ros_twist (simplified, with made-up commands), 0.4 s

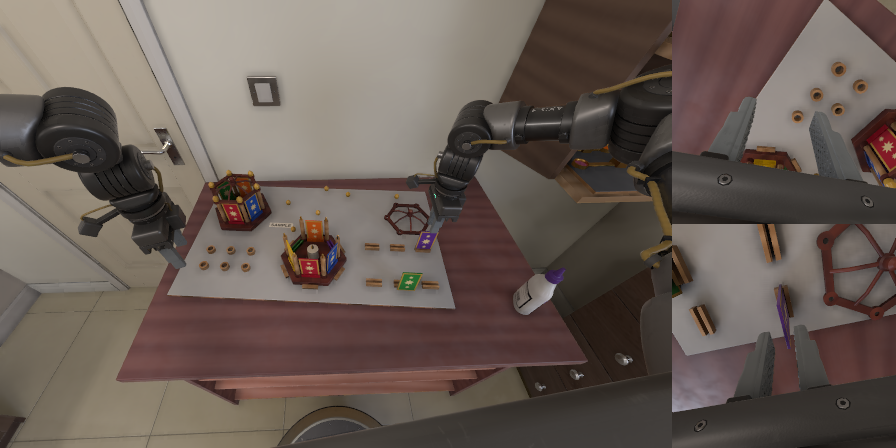R 553 -343 125, 0 0 -100, 98 -19 0, 20. L 498 271 205, 0 0 -100, 98 19 -1, 50. Base. Camera 128 -12 663, 65 -10 -75, -15 -99 0

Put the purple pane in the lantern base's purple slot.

right_twist: {linear: {x: 0.002, y: 0.002, z: -0.081}, angular: {x: 0.00, y: -0.01, z: -0.01}}
right_gripper: {position: 0.020}
left_twist: {linear: {x: 0.000, y: 0.000, z: 0.000}, angular: {x: 0.00, y: 0.00, z: 0.00}}
left_gripper: {position: 0.050}
cmd_vel: {linear: {x: 0.000, y: 0.000}, angular: {z: 0.000}}
